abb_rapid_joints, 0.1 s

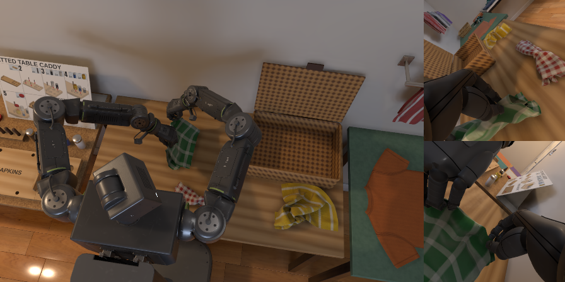R joints 96 17 -122 71 -36 41 116, 559 1 157, 0 0 -100, 1 100 0, 0, tips 15 38 102, 18 50 104, 4 42 105, -10 43 102, -23 44 92. L joints 95 32 -115 107 104 -33 -27, 433 2 156, 0 0 -100, 0 100 0, 0, tips 12 -30 105, 17 -43 106, 3 -42 105, -11 -39 102, -23 -39 92. Torso joints 756. Base. Camera -160 -248 1420, 45 6 -89, 14 -99 1
T_ROB_R: MoveAbsJ [96.5,17.0,-121.8,71.2,-36.4,41.1,115.6], vmax, fine, tool0;
T_ROB_R: g_MoveTo 0.0;
T_ROB_R: Set_thumb [15.4,38.3,102.4];
T_ROB_R: Set_index [18.2,50.3,104.1];
T_ROB_R: Set_middle [4.2,41.7,105.1];
T_ROB_R: Set_ring [-10.2,42.7,102.4];
T_ROB_R: Set_little [-23.1,43.9,91.8];
T_ROB_L: MoveAbsJ [94.6,32.2,-114.6,107.4,104.0,-32.7,-26.8], vmax, fine, tool0;
T_ROB_L: g_MoveTo 0.1;
T_ROB_L: Set_thumb [12.2,-30.1,104.8];
T_ROB_L: Set_index [16.8,-43.3,105.7];
T_ROB_L: Set_middle [2.6,-42.4,105.1];
T_ROB_L: Set_ring [-10.8,-38.9,101.9];
T_ROB_L: Set_little [-23.4,-39.3,92.0];
Set_torso [755.6];
Set_base [0.0,0.0,0.0];

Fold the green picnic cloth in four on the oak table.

T_ROB_R: MoveAbsJ [91.0,8.1,-121.4,62.7,-36.4,38.7,116.2], vmax, fine, tool0;
T_ROB_R: Set_thumb [16.0,57.4,92.0];
T_ROB_R: Set_index [17.1,40.7,100.5];
T_ROB_R: Set_middle [4.3,34.7,101.6];
T_ROB_R: Set_ring [-10.2,42.6,102.4];
T_ROB_L: MoveAbsJ [90.1,39.9,-115.3,107.5,105.1,-32.9,-36.8], vmax, fine, tool0;
T_ROB_L: g_MoveTo 0.0;
T_ROB_L: Set_thumb [16.4,-58.6,91.2];
T_ROB_L: Set_index [16.4,-28.1,98.5];
T_ROB_L: Set_middle [3.8,-34.5,101.1];
T_ROB_L: Set_ring [-10.7,-39.4,101.7];
T_ROB_L: Set_little [-23.4,-39.9,91.9];
Set_torso [754.5];
